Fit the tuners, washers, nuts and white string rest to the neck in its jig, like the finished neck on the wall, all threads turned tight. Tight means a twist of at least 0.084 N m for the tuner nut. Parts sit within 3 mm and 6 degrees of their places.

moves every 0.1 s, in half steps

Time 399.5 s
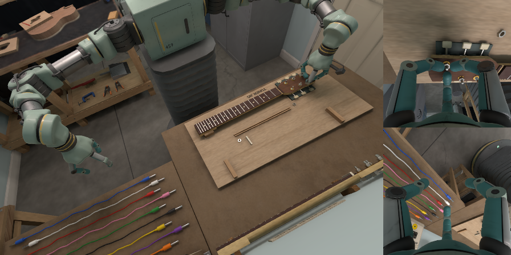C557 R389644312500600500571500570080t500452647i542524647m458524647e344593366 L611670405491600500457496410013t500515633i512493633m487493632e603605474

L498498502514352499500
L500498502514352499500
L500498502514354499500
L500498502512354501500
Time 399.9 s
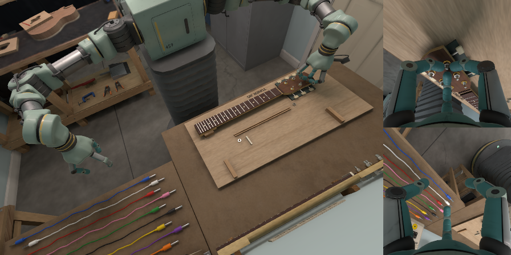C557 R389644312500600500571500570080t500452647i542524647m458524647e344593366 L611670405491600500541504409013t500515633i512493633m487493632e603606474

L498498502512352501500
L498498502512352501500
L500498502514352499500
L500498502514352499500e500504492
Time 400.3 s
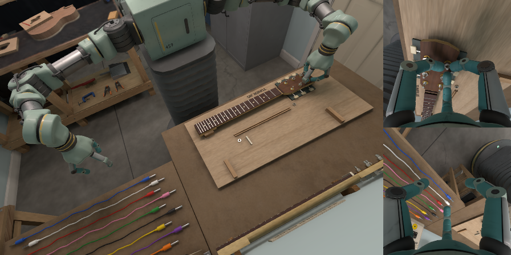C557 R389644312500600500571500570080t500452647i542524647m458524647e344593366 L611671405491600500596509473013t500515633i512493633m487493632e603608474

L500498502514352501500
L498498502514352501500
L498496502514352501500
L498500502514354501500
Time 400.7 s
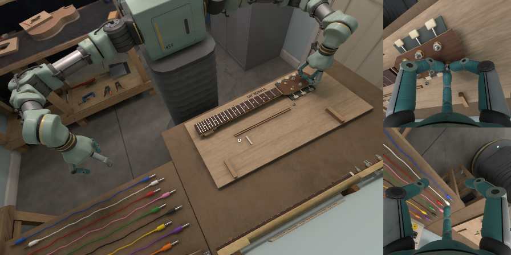C557 R389644312500600500571500570080t500452647i542524647m458524647e344593366 L611671405491600500582507556013t500515633i512493633m487493632e603609474

L500504502512362499500
L500508502508402500500
L500510502504446500500t500495500i496502500m503502501
Lm504502501
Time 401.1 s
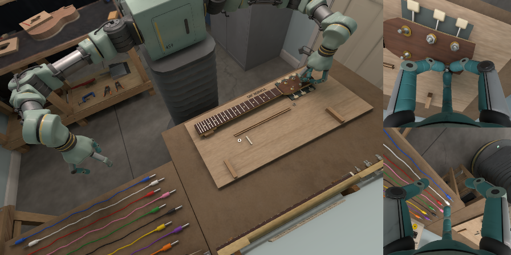C557 R389644312500600500571500570080t500452647i542524647m458524647e344593366 L611672405491600500532503595012t500514633i512493633m488493632e602611474

Lt500495500i496502500m504502500
L498500502t500499499i499501499m501500499
Lt500497497i496503496m504503496
Li495503496m505503496
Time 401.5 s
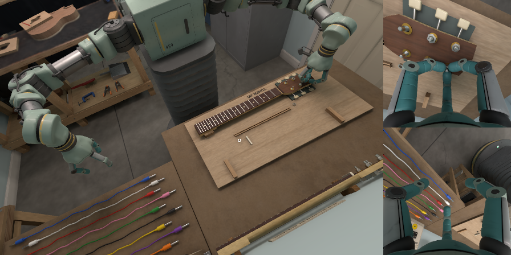C557 R389644312500600500571500570080t500452647i542524647m458524647e344593366 L611672405491600500530503595008t500512633i510494633m489494633e602612474

L498502502500510500500
L498500502496550500500
L498500502492596500500
L498500502488632499500
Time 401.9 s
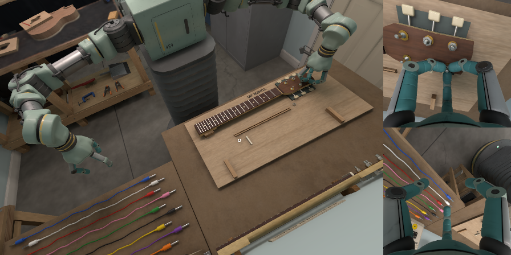C557 R389644312500600500571500570080t500452647i542524647m458524647e344593366 L611672405491600500551505586008t500512632i510494632m489494633e602611474

L498500502486646501500
L498500502486648501500
L498500502486650501500
L498500502486648501500
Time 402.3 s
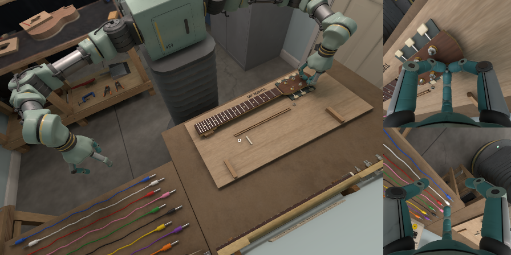C557 R389644312500600500571500570080t500452647i542524647m458524647e344593366 L611672405490600500598509518008t500512632i510494632m490494632e603609474

L498500502484650501500t500495497i494503496m506504496
L498500502484650501500
L498502502484650501500t500494497i493504496m507505495
L498500502484648499500t500493496i492504495m508505494
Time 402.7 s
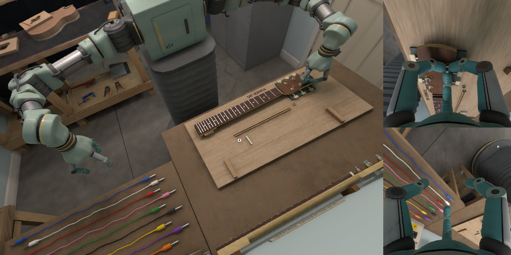C557 R389644312500600500571500570080t500452647i542524647m458524647e344593366 L611672405490599500576508436008t500512632i510495632m490494633e603607474

L498502502484648499500
L498502502484650501500
L498502502486650501500
L498502502486650501500
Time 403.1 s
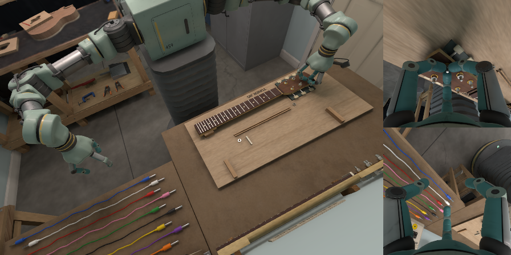C557 R389644312500600500571500570080t500452647i542524647m458524647e344593366 L611672405490599500500500400008t500512632i510494632m490494633e603606474

L498502502484648501500
L498502502484648501500
L498502502484648501500
L498502502484650501500
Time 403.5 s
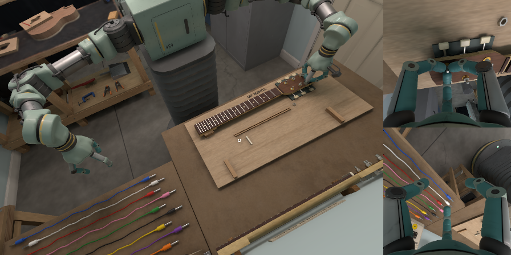C557 R389644312500600500571500570080t500452647i542524647m458524647e344593366 L611672405489599500424492435008t500512633i510494632m490494632e603604473

L498502502484650501500
L498502502484650501500
L498502502484644501500
L498502502486618501500
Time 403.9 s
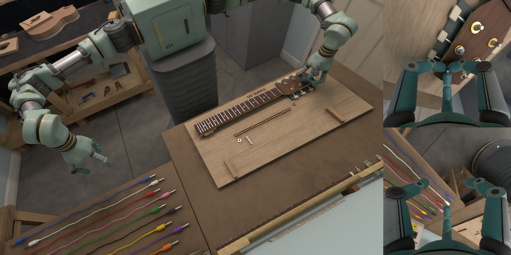C557 R389644312500600500571500570080t500452647i542524647m458524647e344593366 L611672405489599500402489516008t500512633i510494632m490494632e604603473

L498502502490588501500
L498502502492566500500
L498502502494556500500
L498502502494554500500e500492496
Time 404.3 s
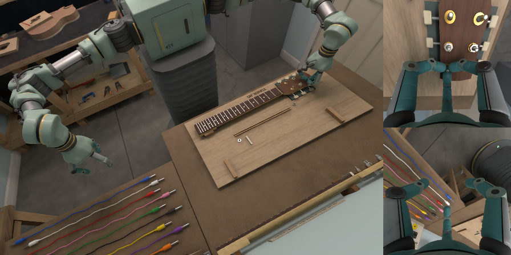C557 R389644312500600500571500570080t500452647i542524647m458524647e344593366 L611672404489599500420491559008t500512633i510494632m490494632e604603473

L498502504496546500500e503480490
hold
hold
hold
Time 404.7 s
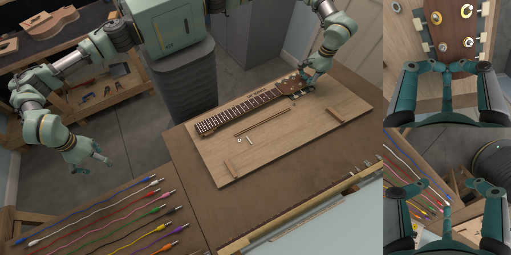C557 R389644312500600500571500570080t500452647i542524647m458524647e344593366 L611672405490599500433493574008t500512633i510494632m490494632e604600473

hold
L498498502498502502500t500494496i493504496m506505495
L498496502500494502500t500498499i497501499m503502499
L498490502504454500500t500501500i501500500m499500500
L498484502510406501500t500502500i502499500m498499500
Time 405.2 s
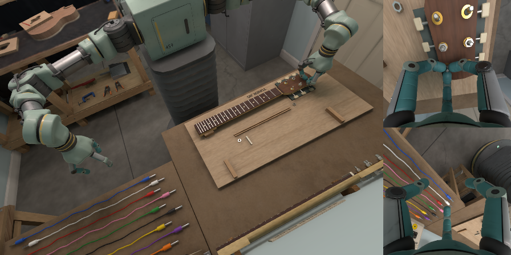C557 R389644312500600500571500570080t500452647i542524647m458524647e344593366 L611672405489599500429492569008t500512633i510494633m490494632e604600473

L498486502514370499500e500498498
L498490502516356501500t500502500e500498496
L498494502516354501500i501499500
L500498502516352501500
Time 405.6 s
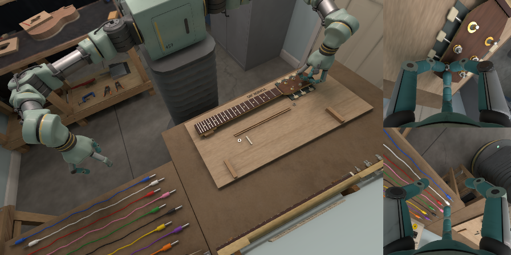C557 R389644312500600500571500570080t500452647i542524647m458524647e344593366 L610670404489599500401489497012t500514633i512493632m488493632e604600473

L500498502516352499500
L500498502516352499500
L498496502516354499500
L498498502516354501500
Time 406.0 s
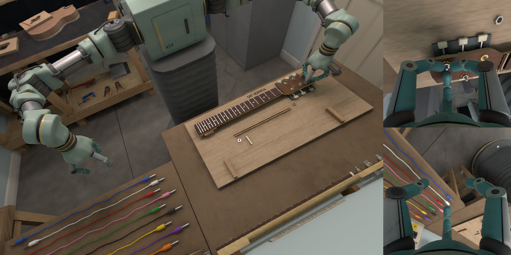C557 R389644312500600500571500570080t500452647i542524647m458524647e344593366 L611671405489599500438493422013t500514633i512493632m488493632e604601473

L500498502516352501500
L500498502516352501500
L500498502516352501500
L498498502516354499500
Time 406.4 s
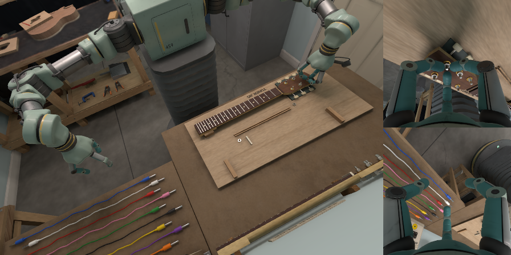C557 R389644312500600500571500570080t500452647i542524647m458524647e344593366 L611670405489599500520502402013t500514633i512493632m488493632e604603474

L498498502518354499500
L498498502518354501500
L500498502516352501500
L500498502516352499500e500502494
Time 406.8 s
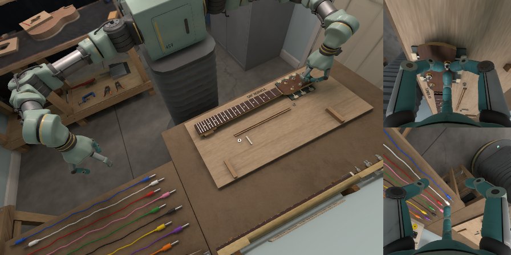C557 R389644312500600500571500570080t500452647i542524647m458524647e344593366 L611671405489599500587510452013t500514633i512493632m488493632e603604474

L500498502516352499500
L498496502516352499500
L498496502516352501500
L498498502516354501500
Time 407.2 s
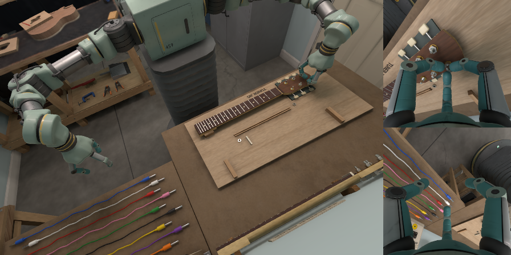C557 R389644312500600500571500570080t500452647i542524647m458524647e344593366 L611670405489599500592510537013t500514633i512493632m488493632e603605474

L500502502516354501500
L500504502516362501500
L500510502512400501500
L498514502506446500500t500496500i496502500m503502500
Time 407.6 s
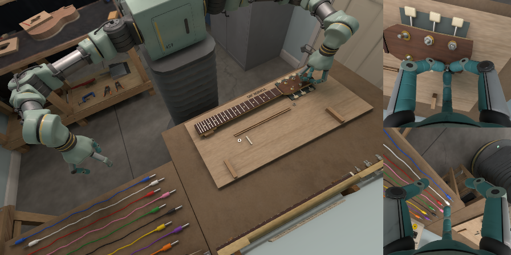C557 R389644312500600500571500570080t500452647i542524647m458524647e344593366 L611671405489599500538504592013t500514633i512493632m488493632e603607474

Lt500495500m504502500
L500506502t500495500i496502500
Lt500498498i497502498m503501498
L498504502500508500500t500497497i495503496m505503496
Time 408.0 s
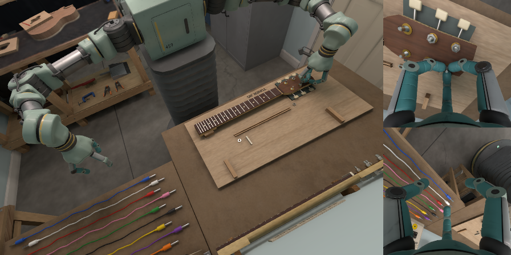C557 R389644312500600500571500570080t500452647i542524647m458524647e344593366 L611673405489599500530504595008t500512633i510494633m489494633e603607474

L498504502496544500500
L498502502490586499500m504503497
L498502502486618499500i496502497
L498502502486630499500
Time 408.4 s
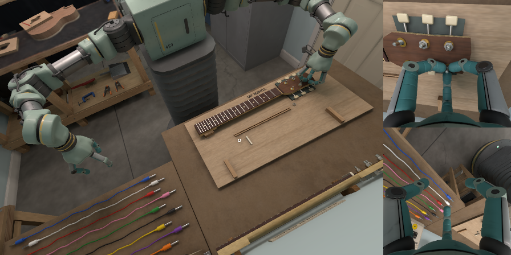C557 R389644312500600500571500570080t500452647i542524647m458524647e344593366 L611673405489599500563507577008t500512632i510494632m489494632e603607474

L498502502486634499500
L498502502486634501500
L498502502486634501500
L498502502486634501500
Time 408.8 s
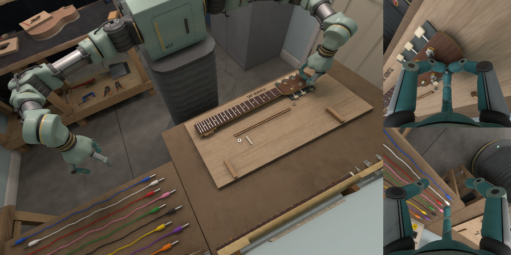C557 R389644312500600500571500570080t500452647i542524647m458524647e344593366 L611673405489599500599511511008t500512632i510494632m490494632e603606473

L498502502484634499500t500496498i495503498m505504497
L498502502484634499500t500495497i495503497m506504496
L498502502484634501500
L498502502486634501500t500494497i493504496m507505495
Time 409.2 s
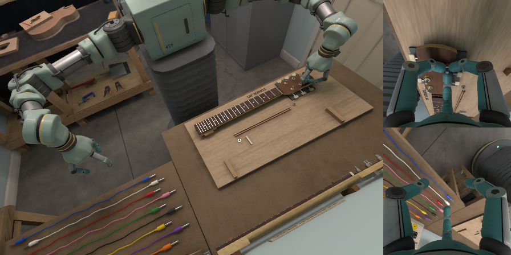C557 R389644312500600500571500570080t500452647i542524647m458524647e344593366 L611673405489599500578508438008t500512632i510494632m490495632e603605473

L498502502486634499500
L498502502486632499500t500493496i492505495m509505494
L498502502486620499500t500493495i491505494m509506492
L498502502488606501500
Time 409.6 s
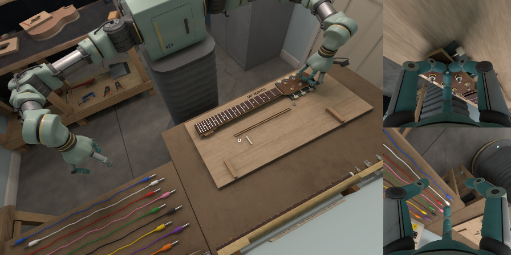C557 R389644312500600500571500570080t500452647i542524647m458524647e344593366 L611673405489599500514502401008t500512632i510494632m490495632e604604473

L498502502490594501500t500491494i490506493m511506491e500492496
L498502502490588501500
L498502502490588499500t500490493i489507492m512507490
L498502502490588499500
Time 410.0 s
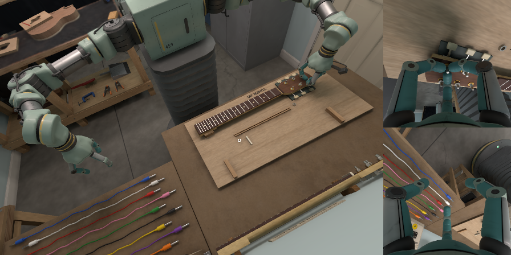C557 R389644312500600500571500570080t500452647i542524647m458524647e344593366 L611673405489599500463496407008t500512633i510494632m490495632e604602473

L498502502490588499500t500489492i487508491m513508489
L498502502490588501500
L496504502490588501500t500488491i486509489m515508487
L496504502490584499500
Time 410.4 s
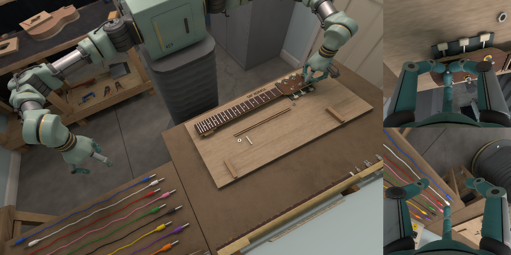C557 R389644312500600500571500570080t500452647i542524647m458524647e344593366 L611673404489599500423491437009t500512633i509492632m488495632e604602473

L496504504494560500500t500487490i486512488m518508486
Li486513487m520507485
Lt500486489i486515486
Li485515485m522506483
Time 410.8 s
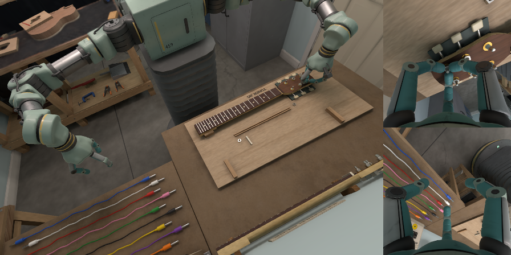C557 R389644312500600500571500570080t500452647i542524647m458524647e344593366 L611673404489599500410490458010t500512633i510492632m487496632e604601473

hold
L498504504500508500500
L498504504498524500500t500485488
L498504504496544500500
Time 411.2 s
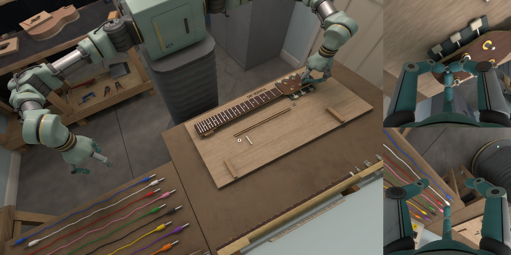C557 R389644312500600500571500570080t500452647i542524647m458524647e344593366 L611673404489599500407490464010t500512633i510492632m487496632e604601473

L496504504494560500500
L498504504494562500500
L498504504496546502500
L498504504498526502500i485516485m522506483
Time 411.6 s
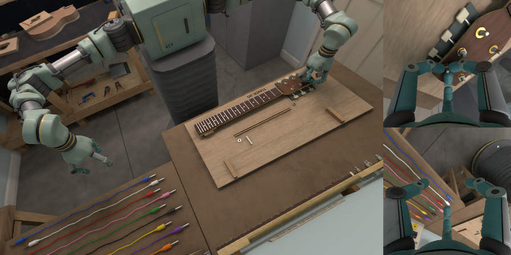C557 R389644312500600500571500570080t500452647i542524647m458524647e344593366 L611672404489599500401489494009t500512633i509491632m488496632e604601473

hold
L498504502500504500500
Li486517485m522505483
Lt500489492i487510490m516506489
L498502502t500496498i496505497m506501497
L498498502t500501500i501500500m499500500
L498488504t500502500i502499500m498499500
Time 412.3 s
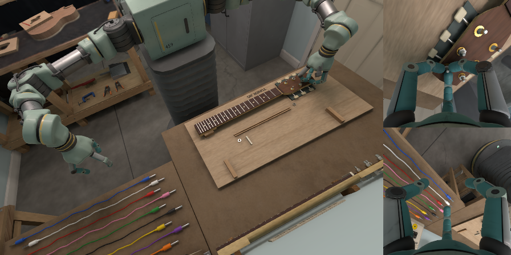C557 R389644312500600500571500570080t500452647i542524647m458524647e344593366 L611672404489599500401489496009t500512633i509491632m488496632e604601473

L498476504500502498500t500501500i501500500m499500500
L498466502499500488500t500502500i502499500m499499500
L494462500499498478500t500504500i504499500m498497500
L486468491501486478500i504500500
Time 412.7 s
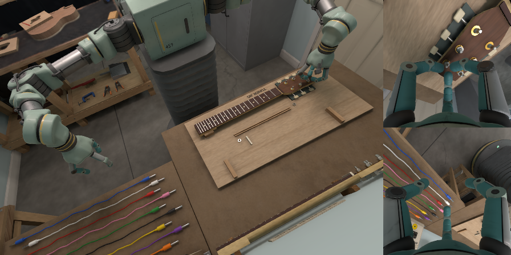C557 R389644312500600500571500570080t500452647i542524647m458524647e344593366 L610668404496600500400496496015t500515633i512491632m486494632e604599474

L479476479501470488500m499497501
L466486458500446496500
L455494442500426500500
L445500433500412500500i501500500e500506430
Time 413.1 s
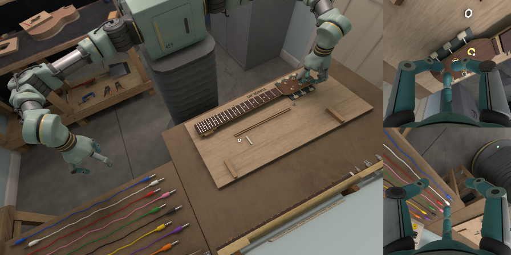C557 R389644312500600500571500570080t500452647i542524647m458524647e344593366 L605665397500600500407500464018t500517633i514491632m485492633e604600469

L441500431500408500500e496512422
L441500431500406500500e494512426
L443498431500408500500e490518421
L449506437500412500500e488524427
